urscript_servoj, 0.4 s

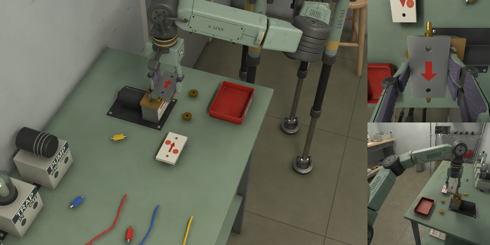R joints 11 112 79 82 70 103 -75, 536 -447 141, 0 0 -100, -38 -93 0, 53. Torso joints 588. Base. Camera 1483 -398 1057, -66 0 -75, 1 100 -2
servoj([0.1904, 1.9471, 1.3830, 1.4309, 1.2186, 1.7947, -1.3113])
rq_move(142)
set_torso([0.588])
set_base([0.000, 0.000, 0.0000])

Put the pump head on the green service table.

servoj([-0.0475, 1.8749, 1.3815, 1.6022, 1.2562, 1.7433, -1.2259])
rq_move(158)
set_base([0.000, 0.000, -0.0002])
